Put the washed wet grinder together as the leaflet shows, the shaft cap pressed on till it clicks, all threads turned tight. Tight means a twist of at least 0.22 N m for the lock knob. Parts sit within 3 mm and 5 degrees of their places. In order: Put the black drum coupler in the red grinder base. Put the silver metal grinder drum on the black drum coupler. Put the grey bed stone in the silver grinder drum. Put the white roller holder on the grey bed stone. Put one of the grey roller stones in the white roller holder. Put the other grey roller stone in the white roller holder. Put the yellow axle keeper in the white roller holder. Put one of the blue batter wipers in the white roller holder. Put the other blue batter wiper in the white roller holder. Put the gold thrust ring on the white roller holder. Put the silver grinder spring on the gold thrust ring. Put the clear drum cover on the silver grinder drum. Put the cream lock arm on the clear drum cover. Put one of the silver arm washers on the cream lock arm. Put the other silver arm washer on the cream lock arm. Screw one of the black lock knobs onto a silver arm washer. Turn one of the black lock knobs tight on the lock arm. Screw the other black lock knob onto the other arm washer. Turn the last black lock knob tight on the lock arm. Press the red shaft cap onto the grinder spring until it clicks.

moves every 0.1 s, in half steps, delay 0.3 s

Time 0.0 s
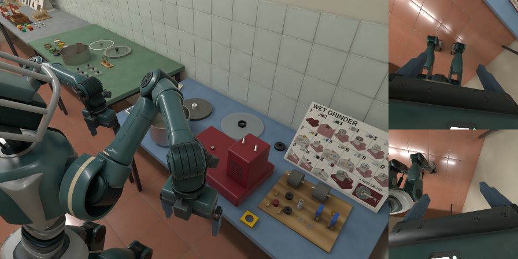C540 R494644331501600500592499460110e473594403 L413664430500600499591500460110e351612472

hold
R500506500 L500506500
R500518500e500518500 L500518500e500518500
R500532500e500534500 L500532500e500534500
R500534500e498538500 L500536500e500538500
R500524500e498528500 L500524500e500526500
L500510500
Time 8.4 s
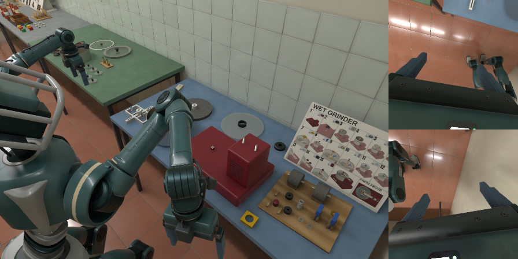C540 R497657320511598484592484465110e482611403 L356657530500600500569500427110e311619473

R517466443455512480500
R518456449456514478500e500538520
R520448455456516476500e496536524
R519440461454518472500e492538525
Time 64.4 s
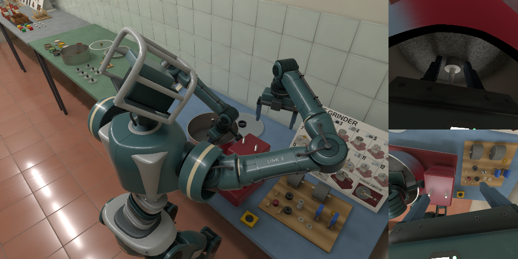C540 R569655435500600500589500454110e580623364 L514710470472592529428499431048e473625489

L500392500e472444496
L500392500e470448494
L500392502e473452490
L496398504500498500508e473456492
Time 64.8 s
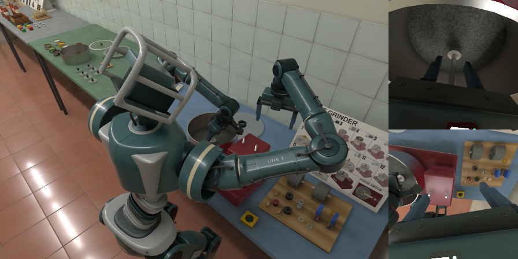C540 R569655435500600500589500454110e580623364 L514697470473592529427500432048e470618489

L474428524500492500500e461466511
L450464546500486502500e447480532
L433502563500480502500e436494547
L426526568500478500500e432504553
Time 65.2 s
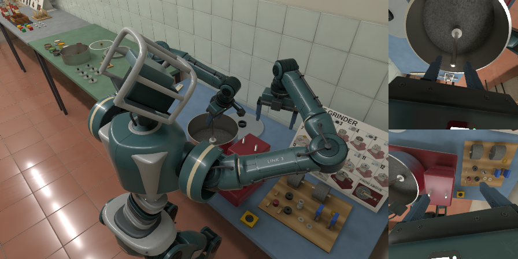C540 R569655435500600500589500454110e580623364 L514674470473592528427500431053e463607487

L422536570500478500500e427510554
L422536570500478500500e426514550
L424536570500478500500e426518544
L422536570500476502500e425520538
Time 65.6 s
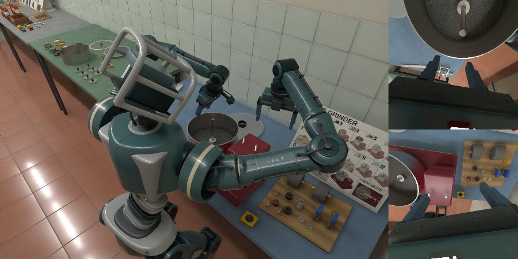C540 R569655435500600500589500454110e580623364 L501672482469592524437499423056e450605496

L424536570500478502500e423522534
L424536570500478500500e423524530
L424536570502478500500e424524524
L422536570502478500500e424526518
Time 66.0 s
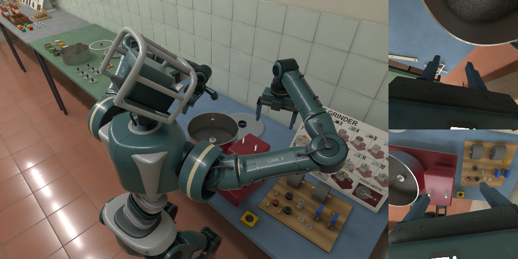C540 R569655435500600500589500454110e580623364 L484680496465592518451499413056e434609506

L424536570500478500500e425530514
L424536570500478500500e429530510
L424536570500478500500e429542510
L424534570500478500500e429550508
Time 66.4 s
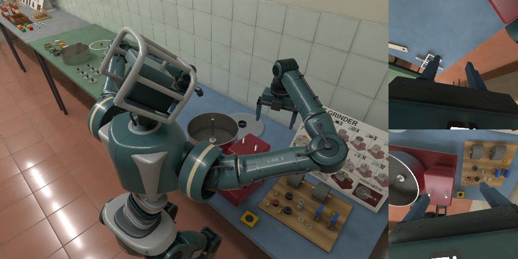C540 R569655435500600500589500454110e580623364 L465689513463592512468499405056e412616511

L424536572500478502500e435550505
L424536570502478502500e440552501
L424536570502478500500
L424536570502478500500
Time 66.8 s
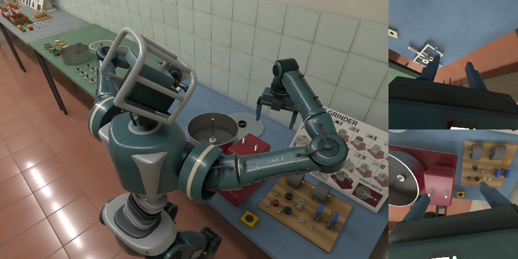C540 R569655435500600500589500454110e580623364 L450696526462592506482499402056e401623513

L426536570500478500500e462542495
L426536570500478500500e470538496
L424536570500478500500e480528496
L426536568502480500500e488528499
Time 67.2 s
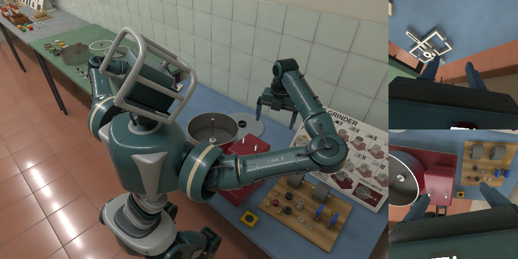C540 R569655435500600500589500454110e580623364 L433704540461592500498499400056e389633512

L433536565502480500500e496530502
L439536557502482500500e506520504
L465536535e510512505
L489532513502498500500e508514505
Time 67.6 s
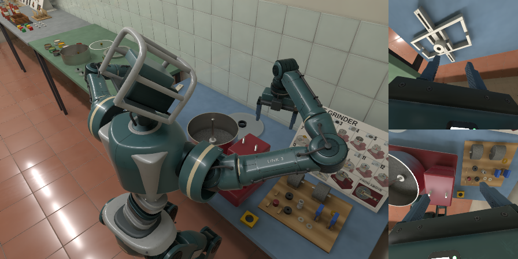C540 R569655435500600500589500454110e580623364 L417712555461592493515498401056e385640512

L502520502e504510502
Le504502502
hold
hold
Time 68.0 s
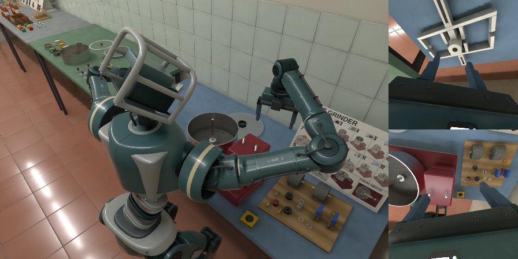C540 R569655435500600500589500454110e580623364 L408720563462592490523499403056e386644513

hold
hold
L502522500
L502542500
L502550500
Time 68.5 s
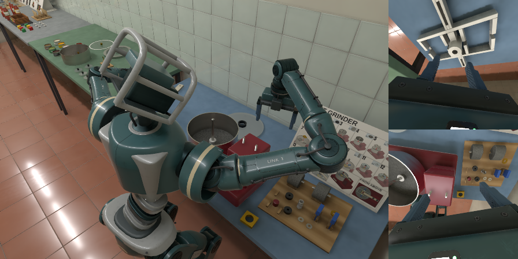C540 R569655435500600500589500454110e580623364 L408721563461592490523499403056e386644513

L502546500
L502534498
L502522500
L500510500
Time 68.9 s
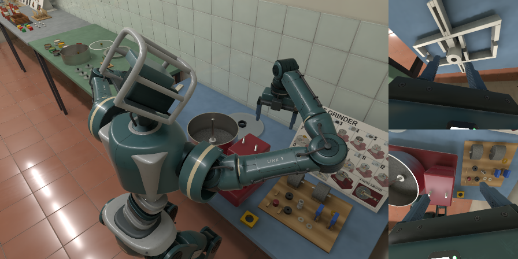C540 R569655435500600500589500454110e580623364 L408727563461592490523499403056e388647514

L500504500
L500502500498500500460
L500502500498500500460
L500502500500500500460
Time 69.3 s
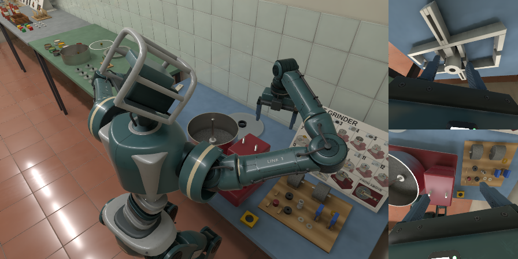C540 R569655435500600500589500454110e580623364 L409733563461592491523500403056e390649514

L498502498500500500460
L498500498500500500464
hold
hold
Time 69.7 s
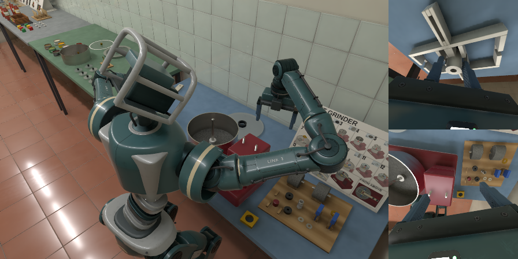C540 R569655435500600500589500454110e580623364 L409733563461592490523499403036e390649514

hold
L500468502
L500432502
L502404500e479462490
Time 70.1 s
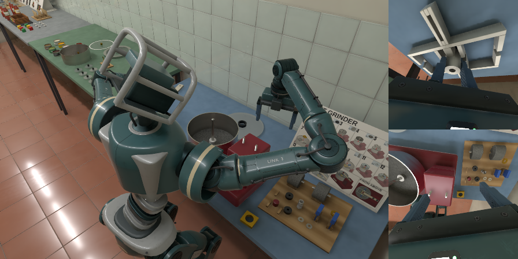C540 R569655435500600500589500454110e580623364 L409733563462592490523499403030e390649514

L504398494e481462490
L520406482e485466491
L537422467
L556438448
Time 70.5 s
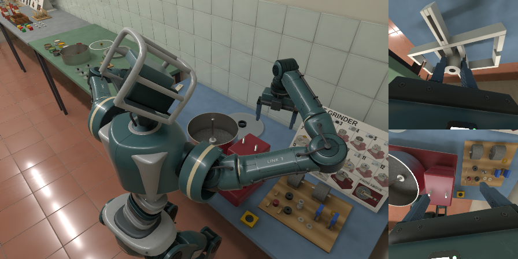C540 R569655435500600500589500454110e580623364 L409718563462592491523499403030e386645513

L569450435
L576456430
L578456430498502500500
L578456430e533474509
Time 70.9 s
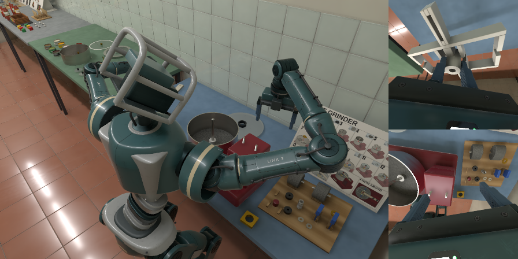C540 R569655435500600500589500454110e580623364 L418703554462592491523499403030e384639511

L578456430e539472509
L578458428e542470507
L578458428
L578456430
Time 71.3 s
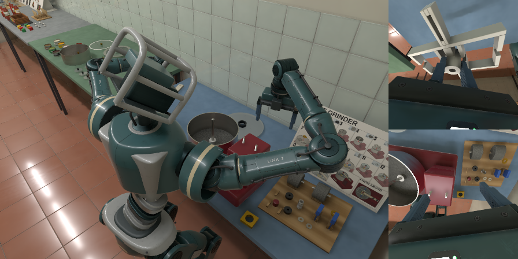C540 R569655435500600500589500454110e580623364 L435693540461592491521499402030e388635512

L578456430498502500500e562462503
L578458430e567448495
L578456428e569450491
L578456428e571456488
